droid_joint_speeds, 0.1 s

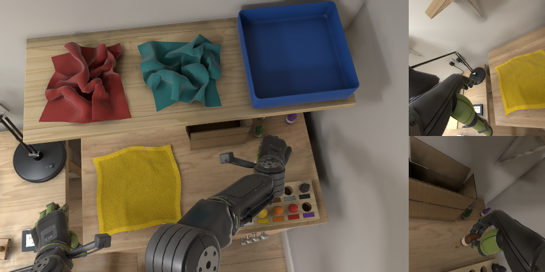R joints 128 12 127 99 -83 -23 -71, 418 -598 111, 0 0 -100, 61 -79 0, 8, tips 15 34 125, 25 58 126, 6 57 125, -10 42 56, -22 42 51. L joints 99 3 -88 92 -118 91 -91, 483 -94 178, 0 0 -100, -100 0 0, 96, tips 15 12 123, 21 -106 124, 4 -106 125, -13 -107 122, -28 -104 102. Torso joints 403. Base. Camera 283 -323 1044, 27 -17 -95, -50 -86 1

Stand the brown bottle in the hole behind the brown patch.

[0.14, 0.09, -0.19, 0.34, 0.68, -0.43, -1.24, 1.00, 0.000, 0.000, 0.000, 0.000, 0.000, 0.000, 0.000, 0.000, 0.000, 0.000, 0.000, 0.000, 0.000, 0.000, 0.000, 0.00, 0.01, 0.00, 0.00, 0.00, 0.00, 0.00, 0.00, 0.000, 0.000, 0.000, 0.000, 0.000, 0.000, 0.000, 0.000, 0.000, 0.000, 0.000, 0.000, 0.000, 0.000, 0.000, 0.001, 0.000, 0.000, 0.00]
